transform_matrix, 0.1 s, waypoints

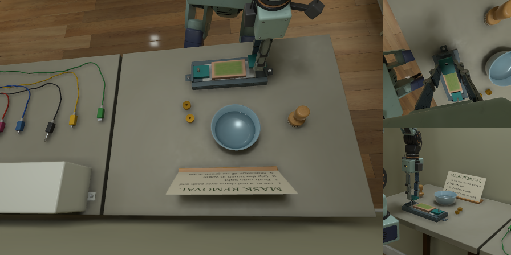R 320 171 81, -1 0 -100, 96 27 -1, 39. Base. Camera 706 162 594, -27 -21 -94, -27 95 -14
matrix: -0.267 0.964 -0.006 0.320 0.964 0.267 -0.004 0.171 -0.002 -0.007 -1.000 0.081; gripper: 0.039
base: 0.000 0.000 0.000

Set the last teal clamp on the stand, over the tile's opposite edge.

matrix: -0.275 0.961 -0.007 0.320 0.961 0.275 -0.002 0.173 0.000 -0.007 -1.000 0.073; gripper: 0.032
base: -0.001 0.000 0.000
